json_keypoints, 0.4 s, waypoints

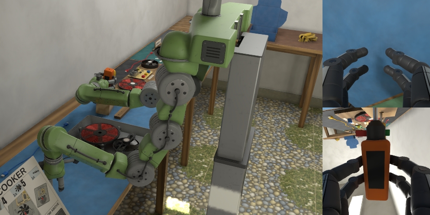R 591 -357 183, 4 -99 -10, 99 3 12, 35, tips 18 -24 145, 18 26 146, -18 27 146, -18 -24 145. L 476 309 45, 20 -21 -96, -61 74 -29, 30, tips 19 23 147, 18 -23 147, -18 -23 146, -18 23 147. Base. Camera -193 1188 925, 27 -85 -46, -94 -33 6
{"right": {"points": [585.4, -237.9, 195.3, 563.6, -358.0, 179.7, 617.8, -356.2, 186.2], "thumb": [18.5, -24.2, 145.1], "index": [18.4, 26.4, 146.0], "middle": [-18.4, 26.6, 145.9], "ring": [-18.4, -24.1, 145.1]}, "left": {"points": [451.4, 333.5, 160.0, 460.3, 327.0, 37.9, 490.8, 290.2, 52.3], "thumb": [18.7, 23.3, 146.7], "index": [18.4, -22.6, 146.5], "middle": [-18.4, -22.5, 146.2], "ring": [-18.4, 22.7, 146.6]}, "base": [0.0, 0.0, 0.000]}

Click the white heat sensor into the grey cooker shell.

{"right": {"points": [604.9, -236.5, 193.7, 588.9, -356.5, 181.7, 628.8, -355.3, 182.3], "thumb": [18.4, 14.6, 122.9], "index": [18.4, -28.1, 107.8], "middle": [-18.4, -28.3, 107.9], "ring": [-18.4, 26.9, 112.0]}, "left": {"points": [451.3, 333.5, 160.0, 460.1, 326.9, 37.9, 490.5, 290.3, 52.2], "thumb": [18.7, 22.5, 146.7], "index": [18.4, -22.2, 146.5], "middle": [-18.4, -22.2, 146.2], "ring": [-18.4, 22.2, 146.7]}, "base": [0.0, -0.1, 0.000]}
